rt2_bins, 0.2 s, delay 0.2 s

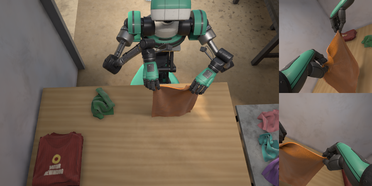R 524 -93 1243, 34 19 -92, 94 -6 33, 0, tips 14 47 121, 24 55 126, 3 54 124, -13 50 122, -28 52 109. L 527 104 1215, 23 -23 -95, -65 68 -33, 0, tips 15 -46 121, 21 -61 126, 4 -59 126, -13 -53 122, -27 -55 109. Base. Camera 963 -194 2176, -40 1 -92, 2 100 0

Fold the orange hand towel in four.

0 113 128 126 128 131 128 255 128 128 128 128 128 128 128 128 128 128 128 128 128 128 128 113 128 127 129 130 128 255 128 128 128 128 128 128 128 128 128 128 128 128 128 128 128 128 128 128
